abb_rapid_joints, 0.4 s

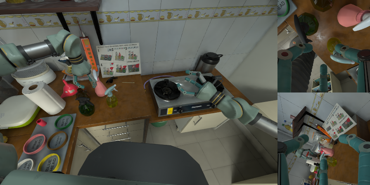R joints 36 67 -54 116 -121 -7 12, 540 -204 299, 71 71 0, -2 2 -100, 72, tips 0 -44 147, 38 22 147, -38 22 147. L joints 97 52 -98 92 -119 105 15, 523 332 241, 0 -1 -100, 99 14 0, 56, tips 0 36 146, 31 -17 147, -31 -18 147. Torso joints 500. Base. Head 5 49. Camera 104 6 672, 65 5 -75, 8 -100 0
T_ROB_R: MoveAbsJ [35.6,66.7,-54.1,116.0,-121.2,-6.8,11.8], vmax, fine, tool0;
T_ROB_R: g_MoveTo 72.4;
T_ROB_R: Set_thumb [0.0,-44.2,146.8];
T_ROB_R: Set_index [38.2,22.1,147.0];
T_ROB_R: Set_middle [-38.2,22.2,146.5];
T_ROB_L: MoveAbsJ [97.2,52.4,-98.4,92.3,-118.5,105.0,14.5], vmax, fine, tool0;
T_ROB_L: g_MoveTo 55.8;
T_ROB_L: Set_thumb [0.0,36.1,146.4];
T_ROB_L: Set_index [31.0,-17.5,146.9];
T_ROB_L: Set_middle [-31.0,-18.2,146.7];
Set_torso [499.9];
Set_base [0.0,0.0,0.0];
Set_head [4.6,48.7];

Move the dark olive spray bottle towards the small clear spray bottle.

T_ROB_R: g_MoveTo 72.6;
T_ROB_R: Set_thumb [0.0,-44.6,146.7];
T_ROB_R: Set_index [38.2,22.2,146.9];
T_ROB_R: Set_middle [-38.4,22.4,146.7];
T_ROB_L: MoveAbsJ [92.6,52.8,-99.8,72.2,-116.6,100.0,0.1], vmax, fine, tool0;
T_ROB_L: g_MoveTo 56.1;
T_ROB_L: Set_thumb [0.0,36.2,146.4];
T_ROB_L: Set_index [31.2,-17.5,146.9];
T_ROB_L: Set_middle [-31.1,-18.3,146.7];
Set_base [-0.1,0.0,0.0];
